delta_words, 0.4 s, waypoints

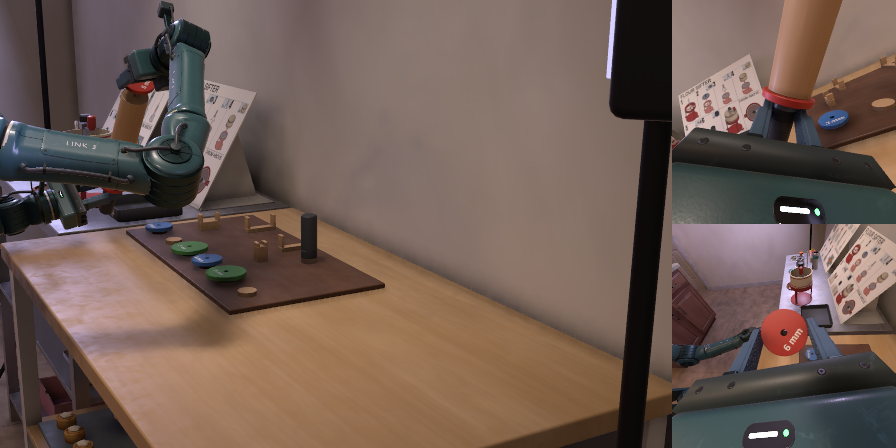R -357 170 1710, -55 37 75, 79 -8 61, 61. L -458 407 1874, 87 -19 46, 47 62 -63, 30. Base. Camera 508, 0 25 97, 100 0 0

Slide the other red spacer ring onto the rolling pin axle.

R left 2 down 3 away 1 close 10 L up 2 tipaway 0 close 12 B500500500
